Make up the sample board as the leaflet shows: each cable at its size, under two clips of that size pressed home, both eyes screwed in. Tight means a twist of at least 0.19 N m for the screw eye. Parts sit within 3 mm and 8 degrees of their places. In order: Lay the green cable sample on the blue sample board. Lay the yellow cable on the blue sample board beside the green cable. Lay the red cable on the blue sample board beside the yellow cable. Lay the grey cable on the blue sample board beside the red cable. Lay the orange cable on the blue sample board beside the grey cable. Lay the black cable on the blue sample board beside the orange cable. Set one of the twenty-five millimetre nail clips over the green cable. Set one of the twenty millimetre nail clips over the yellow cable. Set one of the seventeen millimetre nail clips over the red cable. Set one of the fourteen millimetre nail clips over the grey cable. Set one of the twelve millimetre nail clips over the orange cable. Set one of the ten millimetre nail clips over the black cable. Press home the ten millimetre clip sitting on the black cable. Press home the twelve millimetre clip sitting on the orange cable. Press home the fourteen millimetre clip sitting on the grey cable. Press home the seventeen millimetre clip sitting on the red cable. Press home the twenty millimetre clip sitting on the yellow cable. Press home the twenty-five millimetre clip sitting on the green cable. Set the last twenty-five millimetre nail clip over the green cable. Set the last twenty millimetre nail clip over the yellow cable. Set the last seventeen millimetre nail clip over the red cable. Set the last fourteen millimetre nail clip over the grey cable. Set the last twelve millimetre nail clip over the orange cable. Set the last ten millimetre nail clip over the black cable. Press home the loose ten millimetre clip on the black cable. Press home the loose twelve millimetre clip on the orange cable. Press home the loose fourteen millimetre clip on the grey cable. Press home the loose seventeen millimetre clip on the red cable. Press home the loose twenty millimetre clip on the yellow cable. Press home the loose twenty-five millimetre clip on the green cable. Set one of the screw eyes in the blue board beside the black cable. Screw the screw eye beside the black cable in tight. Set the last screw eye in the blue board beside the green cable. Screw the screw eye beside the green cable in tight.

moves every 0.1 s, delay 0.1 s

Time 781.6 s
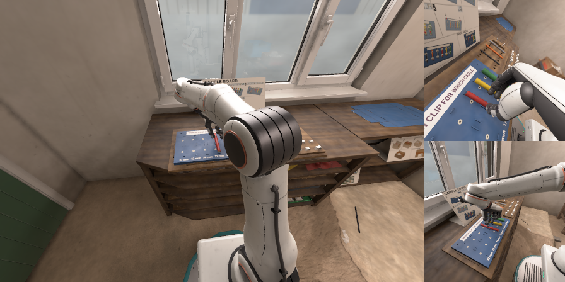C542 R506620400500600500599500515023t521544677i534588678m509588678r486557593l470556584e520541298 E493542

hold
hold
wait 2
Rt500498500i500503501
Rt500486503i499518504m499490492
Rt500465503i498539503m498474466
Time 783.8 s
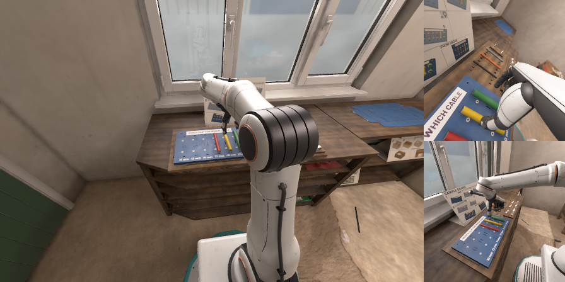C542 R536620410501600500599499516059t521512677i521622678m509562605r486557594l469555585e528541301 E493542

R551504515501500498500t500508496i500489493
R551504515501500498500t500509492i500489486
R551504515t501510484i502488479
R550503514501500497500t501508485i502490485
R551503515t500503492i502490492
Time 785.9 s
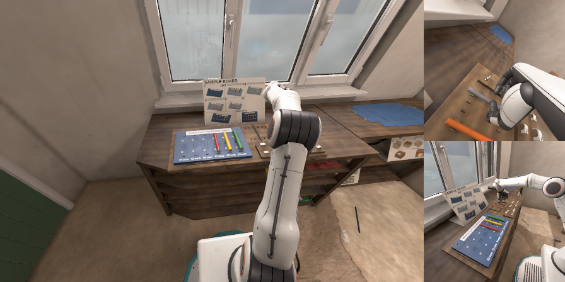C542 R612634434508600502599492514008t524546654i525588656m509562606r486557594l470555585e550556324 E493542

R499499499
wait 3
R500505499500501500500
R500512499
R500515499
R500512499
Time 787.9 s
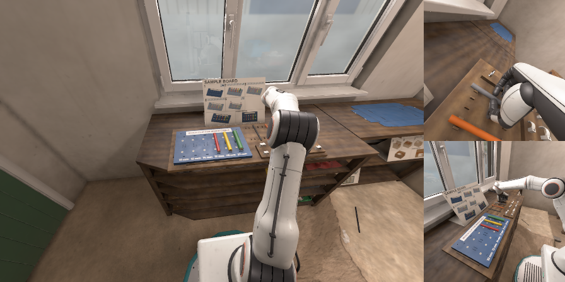C542 R612640434508600501599492514000t524551655i526581657m509562606r486557594l470555585e550557325 E493542

Rt500500499i500499499
Rt500502498i500496498m500500498r500501498l500501498
Rt501504497i501494497m500499495r500500496l501500496
Rt501505498r500500496l501501496
Rt501506498i501493497m500500495r500500496l501501496
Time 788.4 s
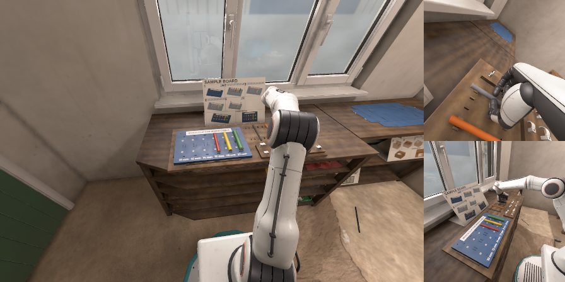C542 R612640434508600501599492514000t524551654i526580657m509562602r486557591l470556582e550557325 E493542

Rm500500495r500500496l501501496
Rr500500496
Rm500500496r500501496l500501497
R499495499m500500496r500501496l500501497
R499488499
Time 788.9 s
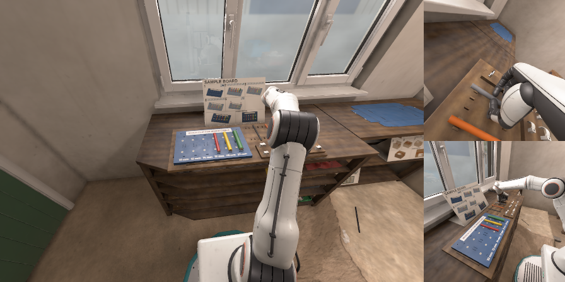C542 R612640434508600501599492514000t524551655i526580657m509562596r486557585l470557577e550557325 E493542

R499476499m500500496r499501496l500501497
R498466499
R487466495m500501497l500501497
R470477490m500502498r500502498l500501498
R457488487
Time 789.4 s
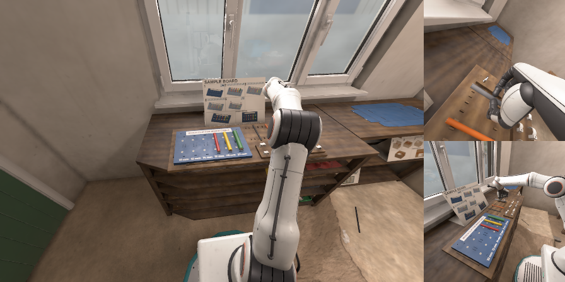C542 R607627432508600502599492514000t524551655i526580657m509562591r486558581l469559573e547553320 E493542

R452495486499500501500
R450499484
R450500484499500502500
R450499485
R451499485
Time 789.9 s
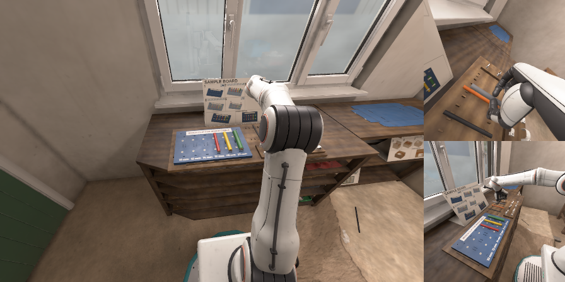C542 R581625424507600502599493514000t524550655i526580657m509564590r486560580l469559572e537546311 E493542

R450500485499500502500
R450500484
R450499484499500502500
R451499485499500502500
R450500485
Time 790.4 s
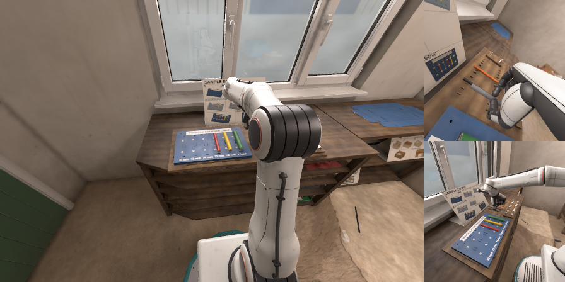C542 R553625416506600502599494514000t524550655i526580657m509564590r486560580l469559572e530543304 E493542

R451500485499500502500
R451499486
R451499485499499503500
R451500485
R450500485499500502500
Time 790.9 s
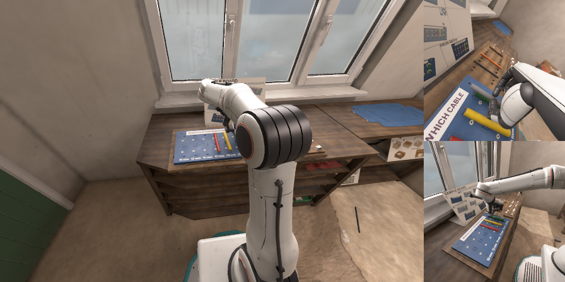C542 R526625407503600501599497514000t524550655i526580657m509564590r486560580l469559572e524542300 E493542

R451500486
R450500485499500502500
R451501485
R452502486499500503500
R464508489
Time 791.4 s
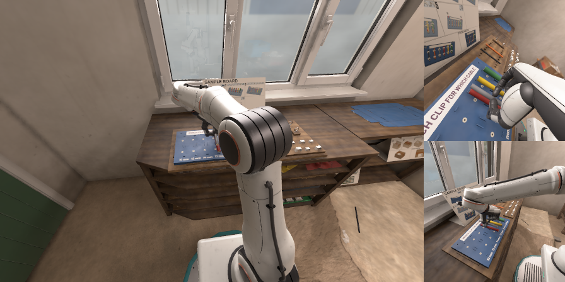C542 R499625399502600501599498514000t524550655i526580657m509564590r486560580l469559572e516544301 E493542

R480516494
R493516498
R499507499
hold
hold
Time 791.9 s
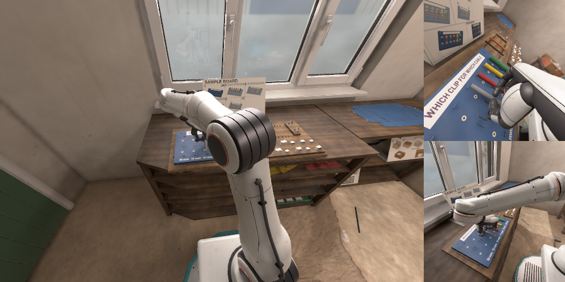C542 R490631397500600500599500514000t524550655i526580657m509564590r486560580l469559572e513545302 E493542

hold
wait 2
R502499499
R503499499
hold
hold
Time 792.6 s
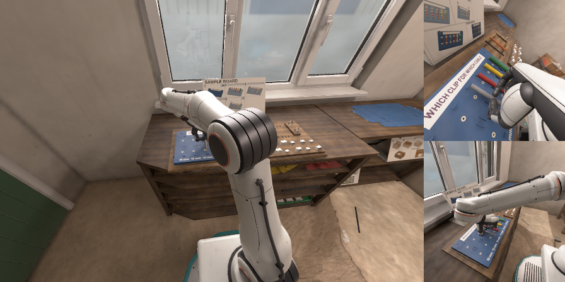C542 R491631397500600500599500514000t524550655i526580657m509564590r486560580l469559572e514545302 E493542

hold
R501504499
R502508499
R502508500
R501506500
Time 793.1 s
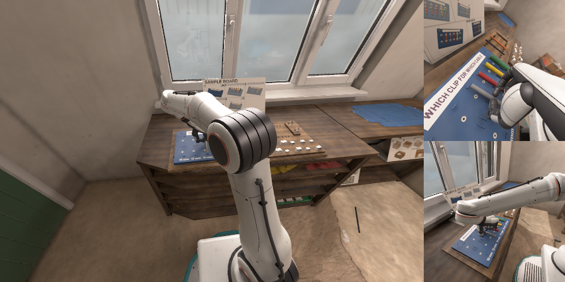C542 R491634397500600500599500514000t524550655i526580657m509564590r486560580l469559572e513545303 E493542

R501504499
R501502499
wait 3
Rt500503498i500497498
Rt501500500i500499500
R501500499t500499500i500501500
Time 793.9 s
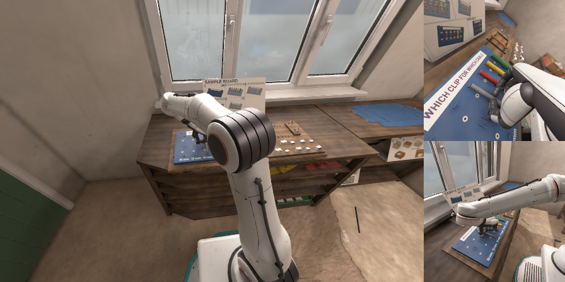C542 R491635397500600500599500514000t524550655i526580657m509564590r486560580l469559572e513545303 E493542

Rt500498500i500502500
Rt499496500i499505500m500500502r500499501l500499501
Rt500494500i499508500m500499507r500497504l500499502
Rt500497500m500499508r500498509l501497507
Rm499500509r500499507l501498505
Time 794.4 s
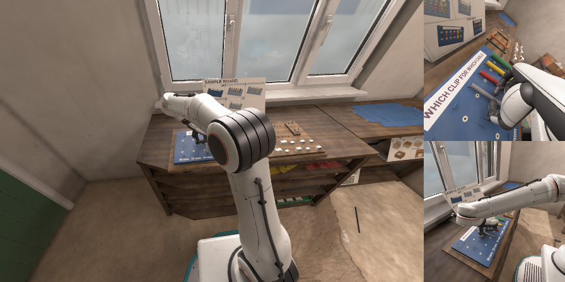C542 R491635397500600500599500514008t524546655i525586657m509563594r486558582l469558574e513545303 E493542

Rm499500508r500500505l501498508
Rm500498506r500500503l501499506
R501495499i500499499m500499505r500500503
R501488499r500500503
R505481501r500500503l500500501
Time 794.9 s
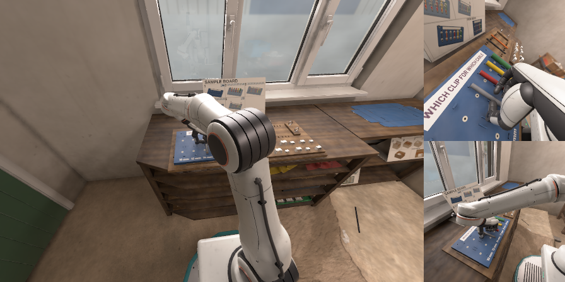C542 R491634397500600500599500514008t524545655i525588657m509561604r486557591l470556583e514545302 E493542

R514479504r500500503l500500501
R527484508
R540492512
R548498514
R549499514
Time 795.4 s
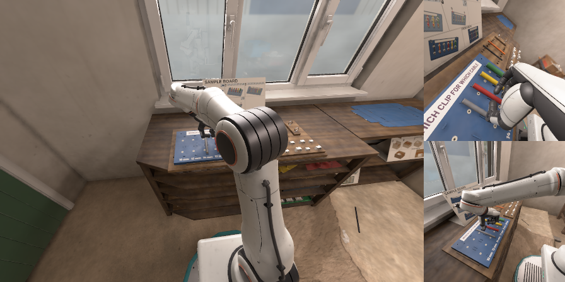C542 R505627402500600500599500514008t524545655i525588656m509561605r486557594l470556585e520543301 E493542

R549499515
R549499515
R549499515
R549499514
R549499515
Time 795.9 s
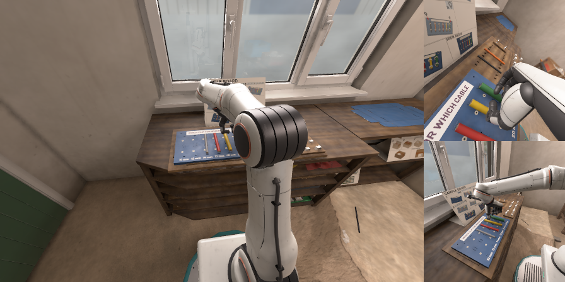C542 R531627411499600499599501514008t524545655i525588656m509561605r486557594l470556585e527543303 E493542

R548500515
R549500515
R548499515
R549498515
R548499515
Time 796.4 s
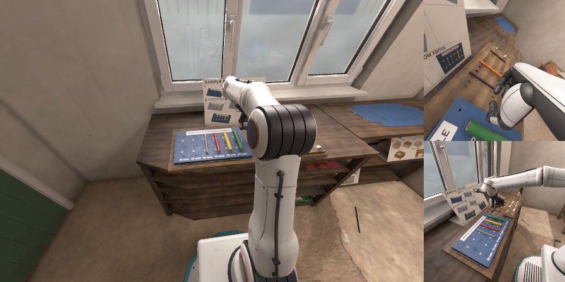C542 R558627420499600499599501514008t524545655i525588656m509561605r486557594l470556585e534545309 E493542

R548500515
R549500515
R547502515
R543506514
R532512510
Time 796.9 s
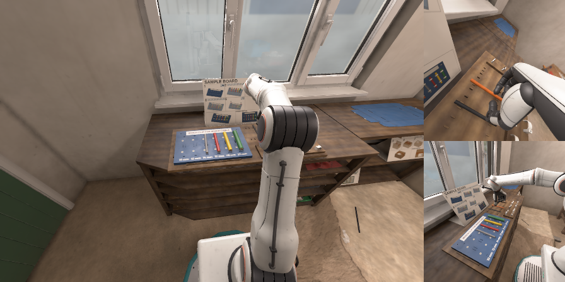C542 R584628428499600499599501514008t524545655i525588656m509561605r486557594l470556585e542551318 E493542

R517517505
R504515501
R499507500
hold
R499499499
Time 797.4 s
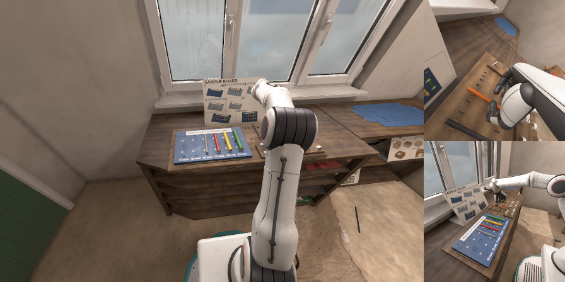C542 R591634431500600500599500514008t524545655i525588656m509561605r486557594l470556585e543552320 E493542

hold
R499503499t500501499
R499509499t501504499i501497499m500500498r500500498l501500498
R500513499t500501500i500499500m500501500r499500500l501500500
R500514499t500503499i500497499m500500499r500500498l500500499
